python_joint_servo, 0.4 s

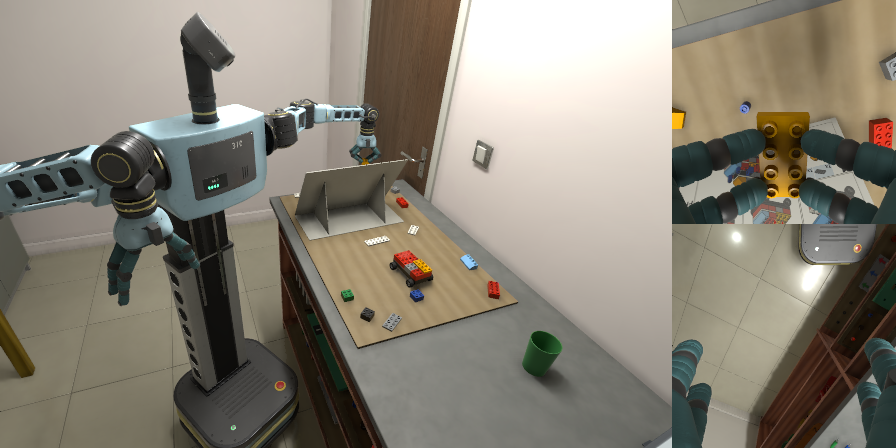R joints 153 79 -128 123 -67 105 133, 348 -320 1253, 0 0 -100, 0 100 0, 112, tips 19 -66 131, 19 66 131, -19 66 131, -19 -66 131. L joints 100 128 -100 61 -95 85 -19, 27 760 1048, 0 1 -100, 69 73 1, 20, tips 19 18 108, 19 -19 108, -19 -18 108, -19 18 108. Torso joints 838. Base. Camera 919 -519 1702, -53 66 -53, 76 65 4
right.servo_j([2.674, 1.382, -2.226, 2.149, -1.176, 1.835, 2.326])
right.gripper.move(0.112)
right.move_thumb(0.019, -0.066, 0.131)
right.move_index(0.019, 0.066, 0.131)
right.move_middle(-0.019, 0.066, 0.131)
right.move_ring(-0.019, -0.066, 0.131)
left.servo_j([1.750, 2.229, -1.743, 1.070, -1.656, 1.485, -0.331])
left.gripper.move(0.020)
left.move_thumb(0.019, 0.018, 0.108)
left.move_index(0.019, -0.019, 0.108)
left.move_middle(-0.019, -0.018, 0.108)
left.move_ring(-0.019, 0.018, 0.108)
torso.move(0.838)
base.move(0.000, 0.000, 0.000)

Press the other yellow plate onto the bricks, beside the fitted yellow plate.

right.servo_j([2.673, 1.382, -2.226, 2.148, -1.176, 1.835, 2.325])
left.servo_j([1.561, 2.254, -1.397, 1.293, -1.615, 1.731, -0.571])
left.gripper.move(0.005)
left.move_thumb(0.019, 0.015, 0.108)
left.move_index(0.019, -0.017, 0.107)
left.move_middle(-0.019, -0.015, 0.107)
left.move_ring(-0.019, 0.015, 0.107)
